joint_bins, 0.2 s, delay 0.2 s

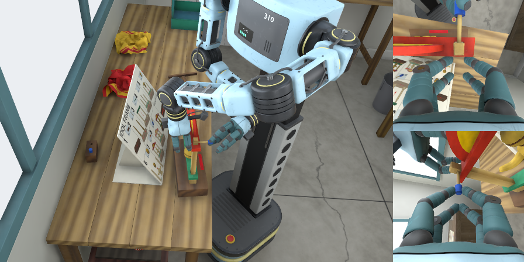R joints 8 3 -92 93 -70 -90 -105, 315 87 248, 98 3 -21, -19 -28 -94, 8, tips 19 -12 131, 19 13 131, -19 7 131, -19 -4 131. L joints 90 11 -115 89 -82 72 133, 400 21 243, -14 9 -99, 53 85 0, 18, tips 19 17 131, 19 -17 131, -19 -17 131, -19 17 131. Torso joints 891. Base. Camera 897 617 1098, -48 -52 -71, -78 62 7

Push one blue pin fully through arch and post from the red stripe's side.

129 129 129 129 129 129 128 0 128 131 127 128 122 124 128 122 124 128 133 124 128 128 128 128 128 128 128 40 128 128 128 128 128 128 128 128 128 128 128 128 128 128 128 128
